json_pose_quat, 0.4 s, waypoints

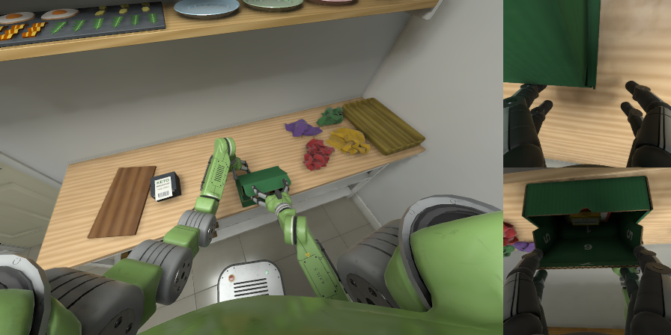R 417 -125 1029, 83 11 -54, -13 99 0, 126, tips 17 -73 147, 18 76 146, -18 61 151, -18 -73 147. L 584 11 916, 13 -11 -99, -13 98 -12, 113, tips 18 63 147, 18 -66 146, -18 -63 147, -18 63 147. Base. Camera 103 -11 1665, 56 -7 -83, -13 -99 0
{"right": {"position": [0.417, -0.125, 1.029], "rotation": [0.476, -0.056, 0.877, 0.033], "gripper": 0.126, "thumb": [0.017, -0.073, 0.147], "index": [0.018, 0.076, 0.146], "middle": [-0.018, 0.061, 0.151], "ring": [-0.018, -0.073, 0.147]}, "left": {"position": [0.584, 0.011, 0.916], "rotation": [0.064, -0.071, 0.994, -0.058], "gripper": 0.113, "thumb": [0.018, 0.063, 0.147], "index": [0.018, -0.066, 0.146], "middle": [-0.018, -0.063, 0.147], "ring": [-0.018, 0.063, 0.147]}, "base": [0.000, 0.000, 0.000]}

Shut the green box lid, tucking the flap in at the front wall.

{"right": {"position": [0.409, -0.126, 1.039], "rotation": [0.424, -0.058, 0.903, 0.027], "thumb": [0.018, -0.073, 0.147], "index": [0.018, 0.074, 0.146], "middle": [-0.018, 0.074, 0.146], "ring": [-0.018, -0.074, 0.147]}, "left": {"position": [0.584, 0.011, 0.915], "rotation": [0.064, -0.068, 0.994, -0.060], "gripper": 0.109, "index": [0.018, -0.063, 0.147]}}
